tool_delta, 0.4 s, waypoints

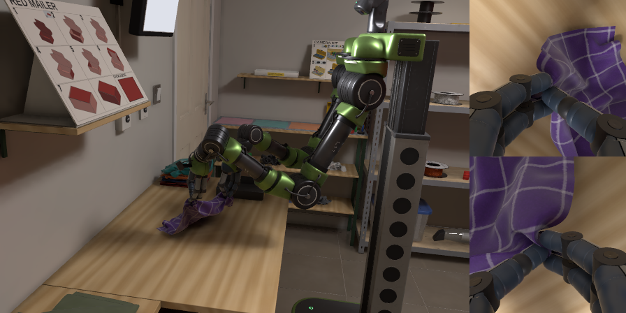R -4 559 1519, -12 99 2, 68 7 73, 0, tips 0 -8 145, 12 2 146, -12 2 146. L -117 518 1355, -16 99 3, -51 -10 85, 0, tips 0 4 144, 12 -6 148, -12 0 144. Base. Camera 678, 1 27 96, 100 -4 0

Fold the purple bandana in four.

R526504452501502499501t500522488i500485492m500483491 L495515481497504494500t500479488i500520490m500513493 B500500500
